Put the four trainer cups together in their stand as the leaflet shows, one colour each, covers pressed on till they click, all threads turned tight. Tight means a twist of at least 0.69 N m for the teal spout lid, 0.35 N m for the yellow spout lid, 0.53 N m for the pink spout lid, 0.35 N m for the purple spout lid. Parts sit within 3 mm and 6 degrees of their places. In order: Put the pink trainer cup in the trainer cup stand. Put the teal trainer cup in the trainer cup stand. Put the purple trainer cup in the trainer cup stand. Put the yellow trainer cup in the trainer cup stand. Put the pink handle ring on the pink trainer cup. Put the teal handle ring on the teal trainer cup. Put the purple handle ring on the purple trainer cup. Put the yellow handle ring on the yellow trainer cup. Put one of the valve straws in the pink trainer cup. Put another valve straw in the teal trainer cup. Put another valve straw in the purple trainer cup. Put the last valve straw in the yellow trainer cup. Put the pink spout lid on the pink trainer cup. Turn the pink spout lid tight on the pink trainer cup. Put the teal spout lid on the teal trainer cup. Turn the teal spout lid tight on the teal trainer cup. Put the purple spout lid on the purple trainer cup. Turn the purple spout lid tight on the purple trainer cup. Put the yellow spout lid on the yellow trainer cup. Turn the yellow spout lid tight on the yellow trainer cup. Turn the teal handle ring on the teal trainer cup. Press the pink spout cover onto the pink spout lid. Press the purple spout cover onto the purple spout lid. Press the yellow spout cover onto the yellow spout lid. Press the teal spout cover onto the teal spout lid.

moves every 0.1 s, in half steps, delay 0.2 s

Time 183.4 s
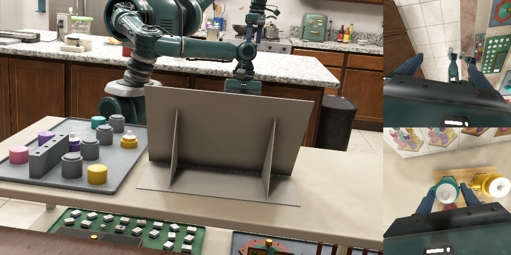C517 R549594581500596474400500500064e473540594 L575548739501600500452500412110e547484808

R500500503525500499500
R500500503534498499500
R500500503534500499500
R502500504525500499500
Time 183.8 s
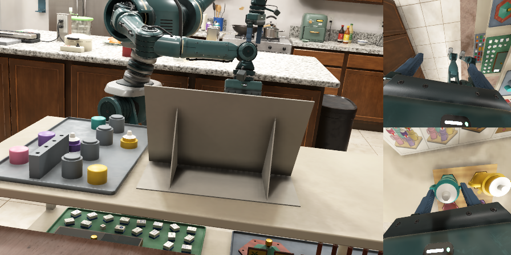C517 R549594582500599486400500500064e474540594 L575548739501600500452500412110e547484808

hold
hold
hold
R500500500501500501460
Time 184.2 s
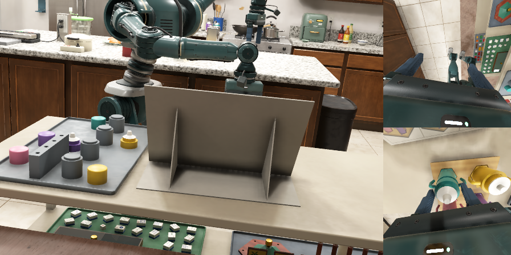C517 R549594582501600500400501499064e474541595 L575548739501600500452500412110e547484808

R500500500501500501460
R500500500500500500460
R500500500499500499460
R500500500500500500490
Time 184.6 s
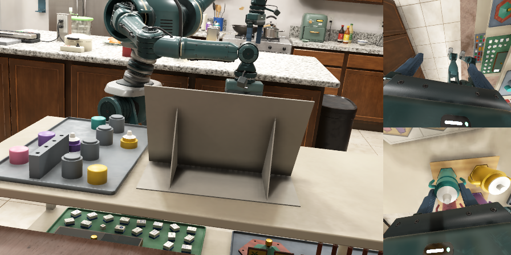C517 R549594582500600501400500499053e475541595 L575548739501600500452500412110e547484808

R500500500500500500490
R500500500500500500490
hold
hold
